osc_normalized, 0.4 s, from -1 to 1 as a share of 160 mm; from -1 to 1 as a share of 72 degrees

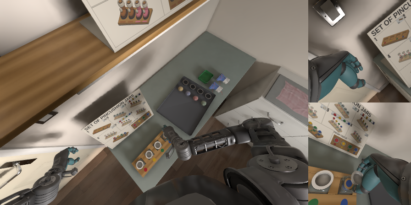R 237 -119 112, 0 0 -100, 100 9 0, 45, tips 15 15 125, 24 74 126, 6 75 125, -10 41 61. L 296 429 209, 0 2 -100, -96 -28 -1, 29, tips 15 -25 124, 24 -69 125, 6 -69 126, -10 -40 66. Base. Head -19 69. Camera 213 -18 871, 34 -12 -93, -33 -94 0

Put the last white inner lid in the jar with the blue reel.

[-0.061, 0.048, -0.028, 0.000, -0.001, 0.007, 0.38, 0.000, 0.000, 0.000, 0.000, 0.000, 0.000, 0.000, 0.000, 0.000, 0.000, 0.000, 0.000, 0.000, 0.000, 0.000, 0.000, 0.000, 0.000, 0.39, 0.000, 0.000, 0.000, 0.000, 0.000, 0.000, 0.000, 0.000, 0.000, 0.000, 0.000, 0.000, 0.000, 0.000, 0.000, 0.000, 0.000]
